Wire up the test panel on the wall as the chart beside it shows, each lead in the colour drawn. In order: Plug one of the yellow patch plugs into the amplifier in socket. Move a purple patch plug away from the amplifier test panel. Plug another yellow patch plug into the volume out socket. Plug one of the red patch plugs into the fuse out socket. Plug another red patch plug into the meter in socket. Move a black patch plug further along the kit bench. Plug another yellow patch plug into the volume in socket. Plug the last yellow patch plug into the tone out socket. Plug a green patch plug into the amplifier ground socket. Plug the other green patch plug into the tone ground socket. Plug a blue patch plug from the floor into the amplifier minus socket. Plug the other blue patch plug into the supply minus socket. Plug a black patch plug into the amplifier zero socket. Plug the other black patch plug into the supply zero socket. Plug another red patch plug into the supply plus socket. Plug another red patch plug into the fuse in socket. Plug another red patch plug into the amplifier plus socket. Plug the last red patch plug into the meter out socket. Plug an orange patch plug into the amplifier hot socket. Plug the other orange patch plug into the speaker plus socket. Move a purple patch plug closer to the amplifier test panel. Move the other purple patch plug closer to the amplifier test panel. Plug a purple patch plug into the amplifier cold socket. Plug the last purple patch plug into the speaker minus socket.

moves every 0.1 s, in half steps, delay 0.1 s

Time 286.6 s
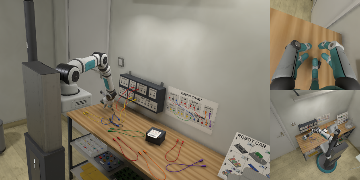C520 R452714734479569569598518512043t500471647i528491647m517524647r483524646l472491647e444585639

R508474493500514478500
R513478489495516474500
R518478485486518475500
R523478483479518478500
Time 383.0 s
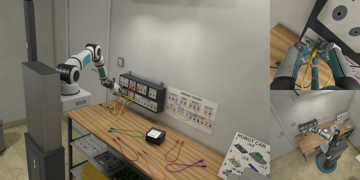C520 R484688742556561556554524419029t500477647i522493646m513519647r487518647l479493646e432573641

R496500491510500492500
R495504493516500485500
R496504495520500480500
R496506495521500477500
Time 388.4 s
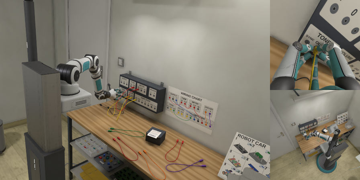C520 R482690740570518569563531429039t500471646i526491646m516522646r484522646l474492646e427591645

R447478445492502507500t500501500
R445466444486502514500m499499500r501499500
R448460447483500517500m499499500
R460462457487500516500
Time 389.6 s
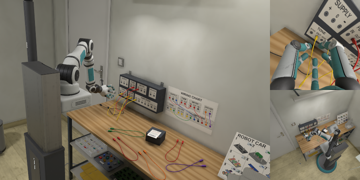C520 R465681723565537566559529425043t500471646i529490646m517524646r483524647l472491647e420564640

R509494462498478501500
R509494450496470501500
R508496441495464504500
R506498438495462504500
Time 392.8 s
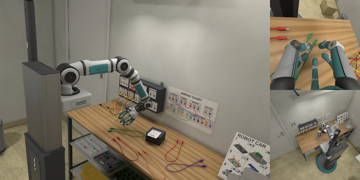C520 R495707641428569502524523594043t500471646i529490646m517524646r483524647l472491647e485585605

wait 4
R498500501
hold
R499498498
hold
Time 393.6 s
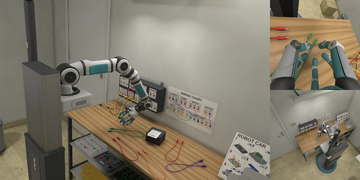C520 R495707641428570502524523594043t500471646i529490646m517524646r483524647l472491647e485585605

R493502498
R479510501
R465520503
R453530505502502499500
R445534506502504499500
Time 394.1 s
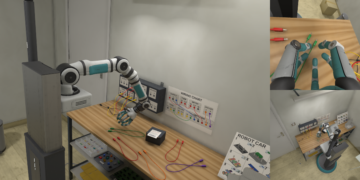C520 R489711642428570502525523594043t500471646i529490646m517524646r483524647l472491647e484585607

R445534506500504500500
R451534506
R461532504500502500500
R474526499
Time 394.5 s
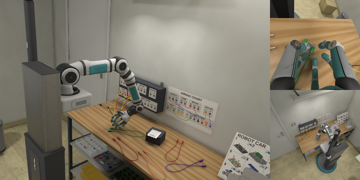C520 R478719644428570504527522594043t500471646i529490646m517524646r483524647l472491647e481588611

R487522499
R494518500
R497512499
R499506498
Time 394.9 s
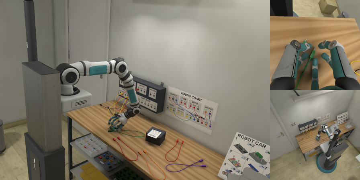C520 R475724644428570504527522594042t500471646i529490646m517524646r484523646l473490646e481591611

Rl499501501
Rr497501501l497502501
R497502497
Rr496502501
Rt500493500i506498500m504506500r505490500l510506500
R497502497501500502500
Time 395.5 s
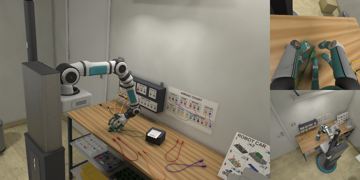C520 R475725644429570504527522594042t500469646i529490646m518525646r486522646l476491646e481591611

Rr504491501l508504501
R499498498r502494500l505503500
Rl504504500
Rr501494499l505505499
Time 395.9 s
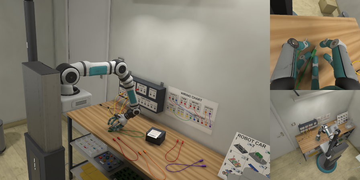C520 R475725644428569504527522594045t500464646i534489646m521530646r490516648l482493648e481592611

Rr501493499l505506499
Rr502492499
hold
hold
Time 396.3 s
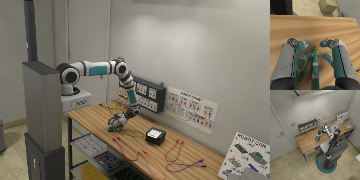C520 R475725644428569504527522594044t500464646i534488646m521530646r492515649l484493649e481592611

hold
hold
Rr509483489l518508489
Rr509482488l520508487
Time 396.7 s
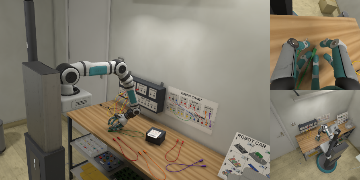C520 R475725644428569504527522594043t500464646i534488646m521530646r494514648l486492648e481592611

Rr506484490l516509489
Rr498488495l507512494
Rl504513496
hold
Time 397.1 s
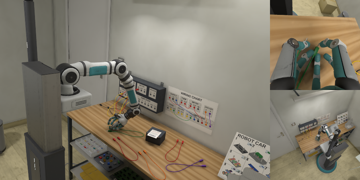C520 R475725644428569504527522594040t500464646i534488646m521530646r501512644l494490644e481592611

Rr497488496
hold
hold
R499484498
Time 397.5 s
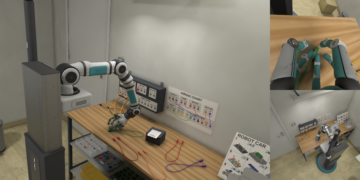C520 R475725644428569504527522594041t500464646i534488646m521530646r501512645l493491645e481592611

R499468498
R500454500
R499444498
R499440498
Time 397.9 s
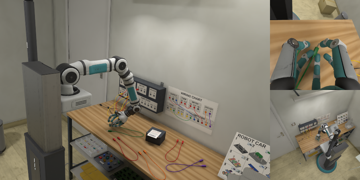C520 R475716644428569504527522594041t500464646i534488646m521530646r501512645l493491645e481583611

R499446498
R499458498
R499472496
R499486498
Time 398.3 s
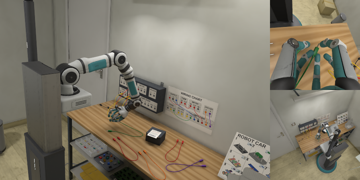C520 R475707644428570504527522594041t500464646i534488646m521530646r501512645l493491645e479575610

hold
R499498498
hold
R499496498500502500500
R502486499503506501500
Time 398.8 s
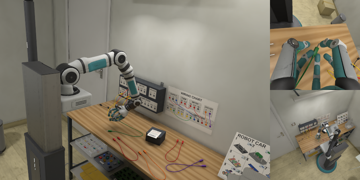C520 R475706644428569505528522593041t500464646i534488646m521530646r501512645l493491645e479574610

R504474499504512500500
R506462500505524502500
R507456502508536505500
R512454504511548507500
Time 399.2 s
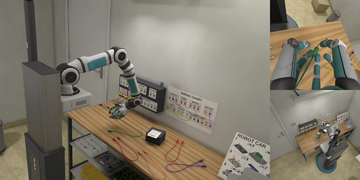C520 R476699645429567521544519588041t500464646i534488646m521530646r501512645l493491645e480567605

R517452506511558507500
R520454507509562507500
R519456510508560505500
R522458513506560504500
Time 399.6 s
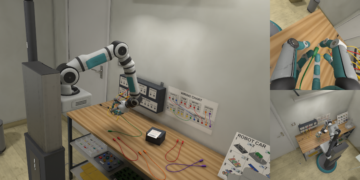C520 R481688648444562555577516561041t500464646i534488646m521530646r501512645l493491645e481556595

R523458517503562503500
R527462520503562501500
R529466521500562500500
R532470522497560499500
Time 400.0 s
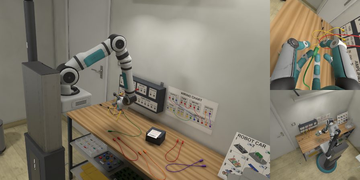C520 R488680654475560576597517519041t500464646i534488646m521530646r501512645l493491645e476546591

R535474525497558497500
R538482526495554498500
R538488528493552498500
R539494530493552498500
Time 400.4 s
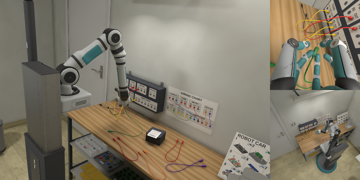C520 R497677660508564576596516477041t500464646i534488646m521530646r501512645l493491645e468539595

R542500531496550500500
R544506532496550501500
R545514534495550504500
R546520538498550505500
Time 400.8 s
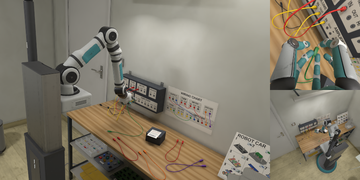C520 R508678667534567565580516442041t500464646i534488646m521530646r501512645l493491645e462540604

R547526540500548506500
R544530543501544508500
R539530547501538508500
R532526552503526507500
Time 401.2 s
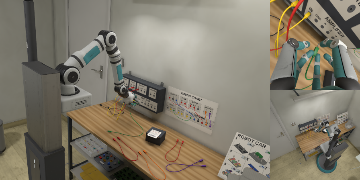C520 R518685676549570551555520419041t500464646i534488646m521530646r501512645l493491645e460547614

R526520557504514505500
R513512557503508501500
R500506558
R487502552
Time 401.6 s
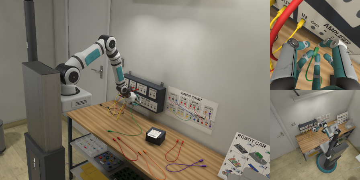C520 R521689689552571548549522416041t500464646i534488646m521530646r501512645l493491645e459555620

R482500543
R482498532
R488498519
R494498507
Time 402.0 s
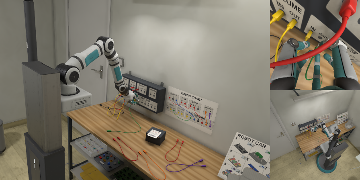C520 R517689697552571548549522416041t500464646i534488646m521530646r501512645l493491645e456557624

hold
hold
hold
hold
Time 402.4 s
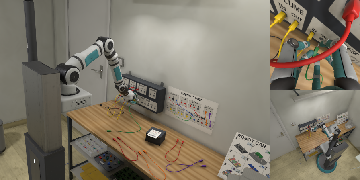C520 R517689698552571549549523416041t500464646i534488646m521530646r501512645l493491645e456557624

R500498496
hold
hold
hold
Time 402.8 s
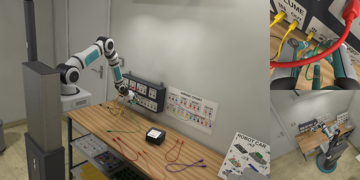C520 R517689697552570549549523416041t500464646i534488646m521530646r501512645l493491645e456557624

hold
hold
Rt500491500i495502500
Rt500483500i491503500
hold
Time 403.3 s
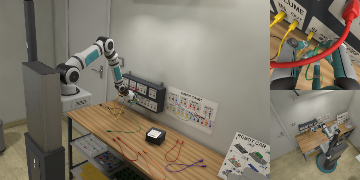C520 R517689697552570549549523416046t500456647i531490647m521530646r501512645l493491645e456557624

hold
hold
hold
hold
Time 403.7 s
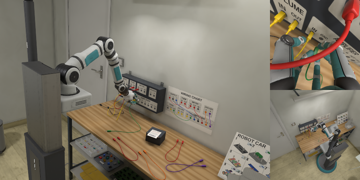C520 R517689697552571549549523416052t500447646i526491646m521530646r501512645l493491645e456557624

hold
hold
hold
R505496502
R509494507498502501500
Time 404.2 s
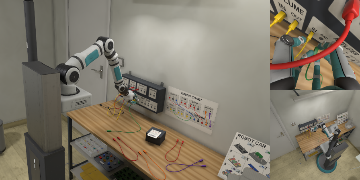C520 R517689698552571549549523416052t500447646i526491646m521530646r501512645l493491645e456557624

R510494509498504501500
R508496510499504503500
R507498506
R507498502
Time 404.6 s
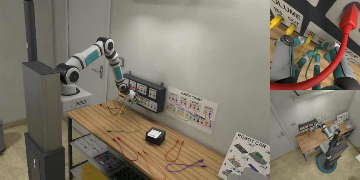C520 R519689700552572546546522414052t500447646i526491646m521530646r501512645l493491645e456558625

R506500500
R506500500
R504500500
R504500500
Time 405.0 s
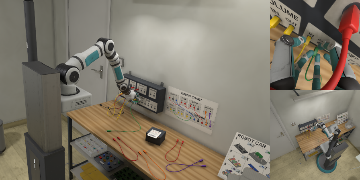C520 R521689701552572547546522414052t500447646i526491646m521530646r501512645l493491645e456559625

R504500500
R504498500
R502496499
hold
